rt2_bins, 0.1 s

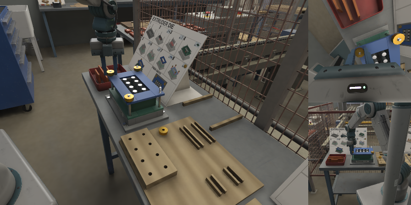R 532 130 118, 0 0 -100, 79 -62 0, 27. Base. Camera 143 -404 427, 64 51 -57, 64 -76 3

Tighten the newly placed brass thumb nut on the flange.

0 128 128 128 128 128 171 160 128 128 128
